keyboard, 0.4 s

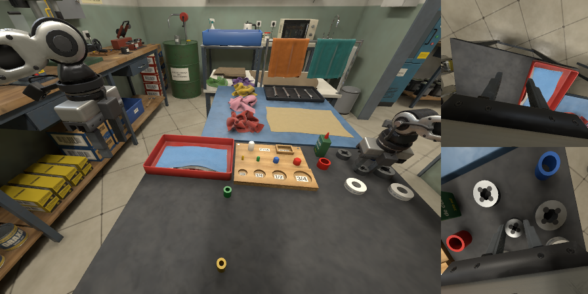R 489 415 400, 5 98 20, 97 0 -25, 37. L -253 245 311, 1 100 0, 10 0 99, 50. Base. Head 0 39. Camera 437, 0 63 78, 100 0 0

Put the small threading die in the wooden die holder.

R> a4 r26 x37
